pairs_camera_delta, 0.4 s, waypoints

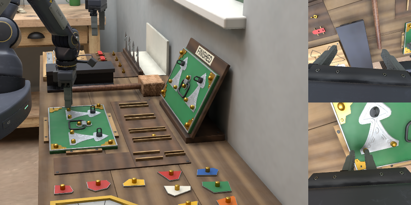R -289 1 1711, -1 95 32, 3 32 -95, 23. L -211 -277 1917, -1 95 32, -13 32 -94, 110. Base. Camera 590, 1 -95 -32

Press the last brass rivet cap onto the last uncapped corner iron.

R: position x=+38 y=-20 z=-37 rotation rx=+0.0 ry=+6.2 rz=+1.7 | L: position x=+0 y=+0 z=+0 | base forward=+0 left=+0 turn_left=+0.0
